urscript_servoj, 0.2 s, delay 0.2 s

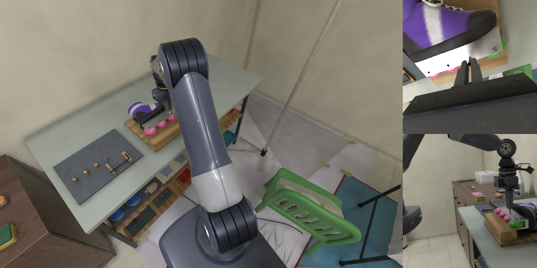R joints 11 52 61 1 67 -21, 610 -89 125, 1 -1 -100, 17 -99 1, 9. Torso joints 511. Base. Camera -5 143 720, 52 -36 -78, -55 -83 1
servoj([0.1972, 0.9137, 1.0670, 0.0142, 1.1635, -0.3689])
rq_move(235)
set_torso([0.511])
set_base([0.000, 0.000, 0.0000])

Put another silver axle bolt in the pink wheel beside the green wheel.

servoj([0.1972, 0.9345, 1.0759, 0.0138, 1.1345, -0.3691])
rq_move(255)
